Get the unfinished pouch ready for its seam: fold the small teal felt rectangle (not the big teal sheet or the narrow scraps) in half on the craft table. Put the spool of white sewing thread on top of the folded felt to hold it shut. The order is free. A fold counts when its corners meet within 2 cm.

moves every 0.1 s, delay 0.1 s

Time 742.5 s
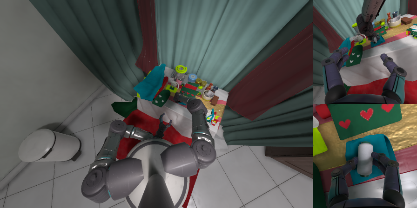C562 R555700369535583544578500437021t500484596i508516596m492516597e555630310 L517666310541519589576547455057t500534596i508466596m492466597e448641284

R500501500
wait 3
Rt500507498i500495499m500494499
Rt500501500i500499500m500499500
Rt500499500i500501500m500501500
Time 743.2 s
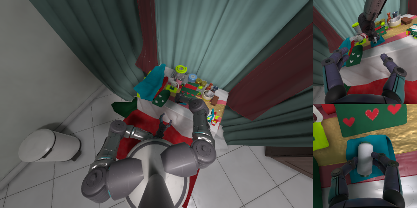C562 R555700369532583546582499443022t500484596i508516596m492516597e557629310 L517666310541519589576547455057t500534596i508466596m492466597e448641284

hold
Rt500499500i500501500m500501500
Ri500501500m500501500
Rt500495500i500505500m500505500
Rt500492500i500508500m500508500
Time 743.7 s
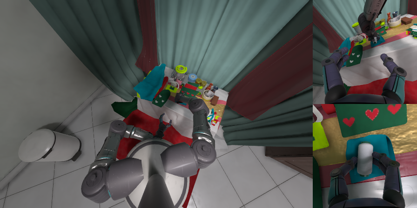C562 R555700369532583546582500443026t500481596i508518597m492518597e557629310 L517666310541519589576547455057t500534596i508466596m492466597e448641284

hold
Ri500505500
hold
hold
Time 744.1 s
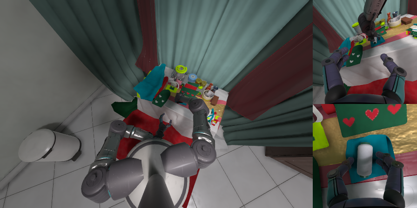C562 R555700369532583546582499443040t500474596i508525597m492525597e557629310 L517666310541519589576547455057t500534596i508466596m492466597e448641284

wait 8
Rt500504500i500497500m500496500
Rt500505500i500495500m500495500
R499501501t500505500m500495500
Rt500505500i500495500m500495500
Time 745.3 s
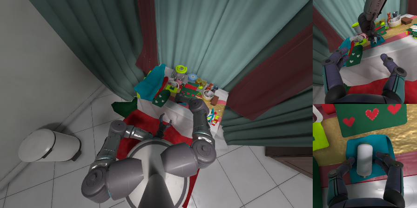C562 R555700369532583546582499443035t500477596i508523597m492523597e557629310 L517666310541519589576547455057t500534596i508466596m492466597e448641284

R500501500t500505500i500495500m500495500
Rt500505500i500495500m500495500
Rt500506500i500495500m500494500
Rt500506500i500495500m500494500
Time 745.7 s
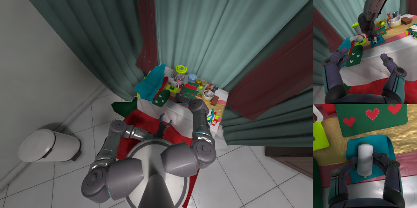C562 R555700369532583546582499443025t500482596i508518597m492518597e556629310 L517666310541519589576547455057t500534596i508466596m492466597e448641284

Rt500502499i500499499m500498499
Rt500507497i500495498m500495498
Rt500512495i500491497m500491497
Rt500516494i500489497m500488496
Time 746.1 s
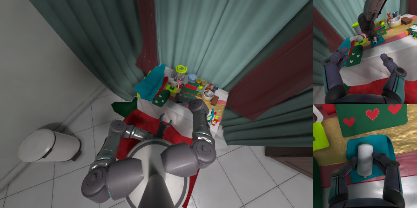C562 R555700369532583546582500443023t500483596i508517596m492517597e556629310 L517666310541519589576547455057t500534596i508466596m492466597e448641284

Rt500514495
hold
hold
Rm500488496
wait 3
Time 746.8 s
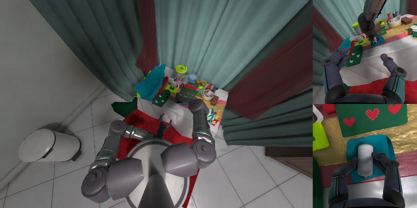C562 R555700369532583546582500443021t500484596i508516596m492517597e556629310 L517666310541519589576547455057t500534596i508466596m492466597e448641284

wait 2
R499500499500501500500
R498500499500502500500
R498500499500503500500
R498501499500503500500
R498502499500503500500
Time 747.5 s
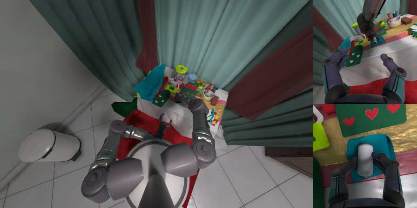C562 R555700369533583545581499441021t500484596i508516596m492517597e556629310 L517666311541519589576547455057t500534596i508466596m492466597e448641284

hold
hold
R500501500
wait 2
R501497500
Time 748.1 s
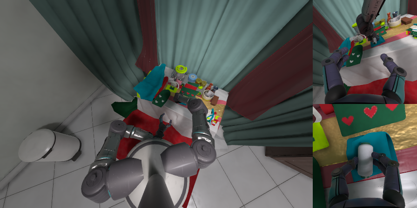C562 R554700368535583544579499439021t500484596i508516596m492517597e555630310 L517666310541519589576547455057t500534596i508466596m492466597e448641284

R503492500
R504491499500499500500
R505492498
R503495498500499500500
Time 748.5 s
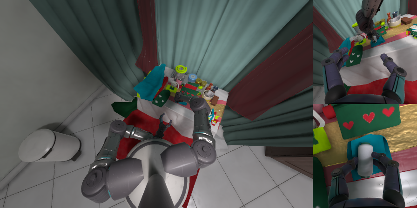C562 R555697368534583544580500439021t500484596i508516596m492517597e558627310 L517666310541519589576547455057t500534596i508466596m492466597e448641284

hold
R500501500
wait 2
R499503500
R497505500500501500500
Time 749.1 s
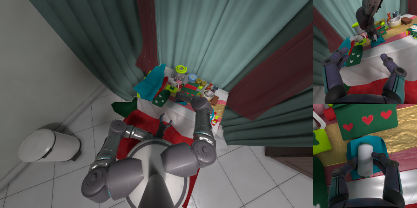C562 R556696368534583544580500440021t500484596i508516596m492517597e559625310 L517666310541519589576547455057t500534596i508466596m492466597e448641284

R496507499500502500500
R496508499500502500500
R497507500
R498506500500501500500
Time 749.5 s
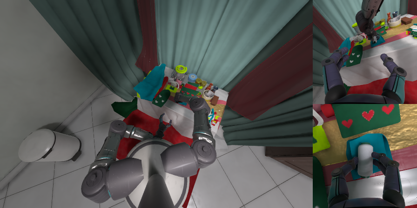C562 R555698368535583544578500438021t500484596i508516596m492517597e557627310 L517666310541519589576547455057t500534596i508466596m492466597e448641284

R500505501
R500504501
hold
hold
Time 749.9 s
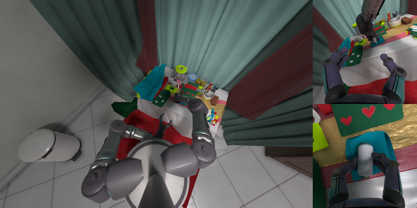C562 R554700368535583543578500437021t500484596i508516596m492517597e555629310 L517666310541519589576547455057t500534596i508466596m492466597e448641284

hold
R499501500500501500500
R499502500500503500500
R499502500500504500500
R498501500501504500500
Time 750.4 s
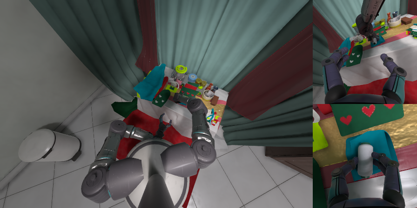C562 R554701368536583542577500436021t500484596i508516596m492517597e554630310 L517666310541519589576547455057t500534596i508466596m492466597e448641284

R498501500500503500500
R500501500500501500500
hold
hold
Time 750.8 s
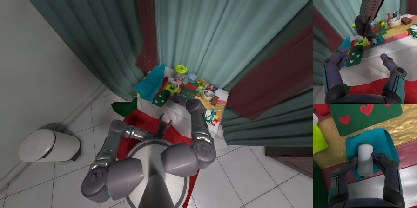C562 R553701368538583541574500433021t500484596i508516596m492517597e553630310 L517666310541519589576547455057t500534596i508466596m492466597e448641284

R503496502501503499500
R506491502501506499500
R508490502501508499500
R508493502501508499500
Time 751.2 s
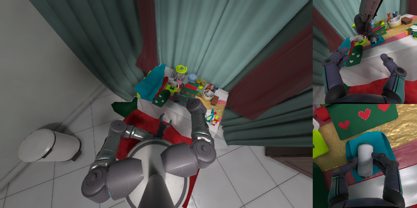C562 R555699368540582540571500429021t500484596i508516596m492517597e554629311 L517666310541519589576547455057t500534596i508466596m492466597e448641284

R504501501501505499500
R499507500500502500500
R497509499
R498508499
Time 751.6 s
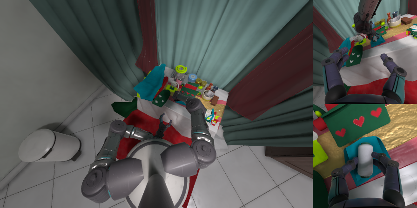C562 R557698369544581538565500424021t500484596i508516596m492517597e552630311 L517666311541519589576547455057t500534596i508466596m492466597e448641284

R499507499
R499505500
hold
R500501500
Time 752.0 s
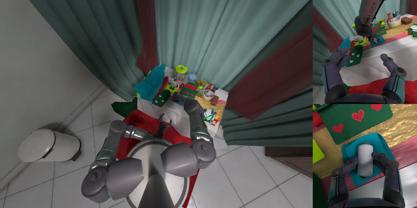C562 R556701368544582538565500424021t500484596i508516596m492517597e550632310 L517666310541519589576547455057t500534596i508466596m492466597e448641284

hold
hold
R499501500500497500500
R498501500500493500500
R498501500500492500500
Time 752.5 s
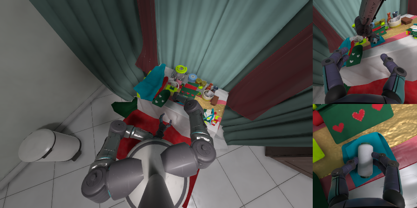C562 R556701368543581538566500425021t500484596i508516596m492517597e551632310 L517666310541519589576547455057t500534596i508466596m492466597e448641284

R497501500500492500500
R497501499500493500500
R497501500500495500500
R498501500500497500500
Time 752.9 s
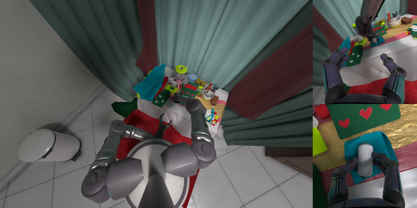C562 R554701368539581543575500434021t500484596i508516596m492517597e554630310 L517666310541519589576547455057t500534596i508466596m492466597e448641284

hold
hold
R500501500500498500500
R499501500500495500500
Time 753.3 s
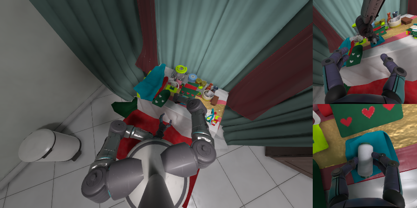C562 R554701368537581544576500436021t500484596i508516596m492517597e554630310 L517666311541519589576547455057t500534596i508466596m492466597e448641284

R499500500500494500500
R500501500500494500500
R500501500
hold
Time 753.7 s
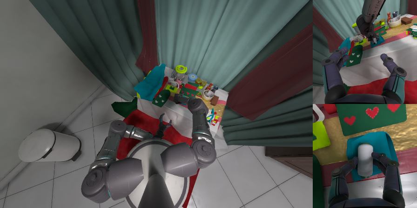C562 R554701368534581547582500442021t500484596i508516596m492517597e556629310 L517666310541519589576547455057t500534596i508466596m492466597e448641284

hold
Rt500510497i500492498m500490497
Rt500503499i500497499m500497499
Rt500499500i500501500m500501500
hold
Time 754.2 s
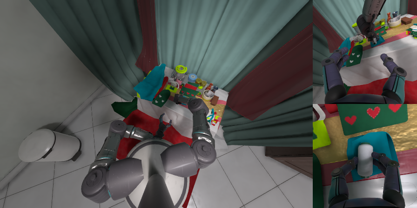C562 R554700368533581547582500443022t500483596i508516597m492517597e556629310 L517666310541519589576547455057t500534596i508466596m492466597e448641284

Ri500501500m500501500
Rt500499500i500501500m500501500
Rt500497500i500503500m500503500
Rt500492500i500506500m500506500
Rt500492500i500507500m500507500
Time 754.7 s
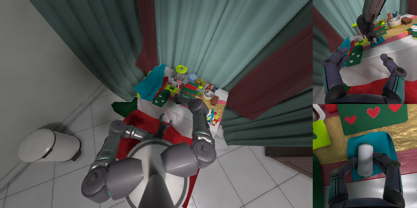C562 R554700368533581547582500443028t500481596i508519597m492520597e556629310 L517666310541519589576547455057t500534596i508466596m492466597e448641284

Ri500506500
hold
hold
Rt500499500
hold
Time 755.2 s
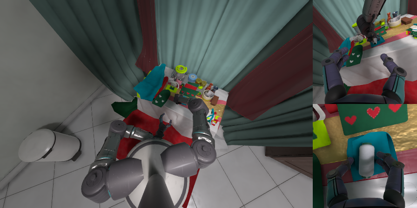C562 R554700368533581547582500443042t500473596i508526597m492526597e556629310 L517666310541519589576547455057t500534596i508466596m492466597e448641284

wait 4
R501501499497500497500t500497500i500504500m500504500
R502501497493500493500t500493500i500507500m500507500
R502501497492500492500t500492500i500508500m500508500
R503501497492500492500
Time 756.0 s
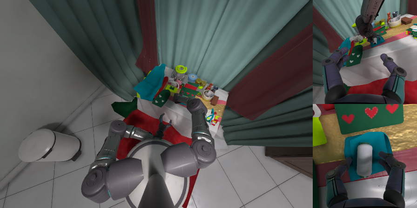C562 R554700367539582542582491443050t500469596i508530597m492530597e554629310 L517666310541519589576547455057t500534596i508466596m492466597e448641284

R504501496492500492500
R504501497493500492500t500499500
R503502498495500495500
R502503498
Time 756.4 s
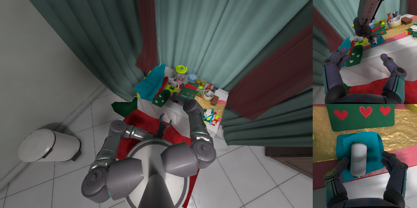C562 R556701366548581533580475445058t500465596i508534597m492534597e550631311 L517666311541519589576547455057t500534596i508466596m492466597e448641284

R501504499
hold
R499502499
R498502499
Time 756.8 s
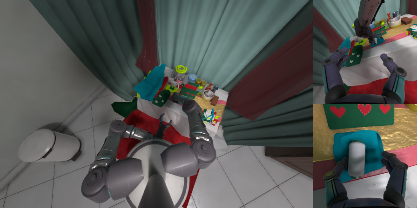C562 R556702365549581532579474445058t500465596i508534597m492534597e549633310 L517666310541519589576547455057t500534596i508466596m492466597e448641284

R497501499
R497501499
hold
hold
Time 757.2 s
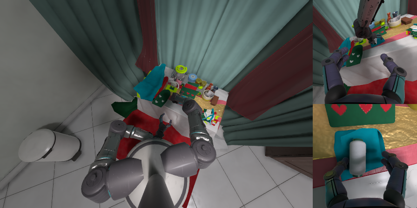C562 R555702365549581532579474445058t500465596i508534597m492534597e549632310 L517666311541519589576547455057t500534596i508466596m492466597e448641284

R499501499
R497501499
R497501499
R497501499
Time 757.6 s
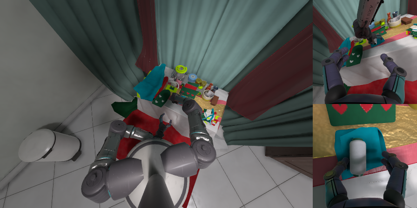C562 R555702365549581532579474445058t500465596i508534597m492534597e549632310 L517666311541519589576547455057t500534596i508466596m492466597e448641284

hold
hold
hold
R500500500
R500498500
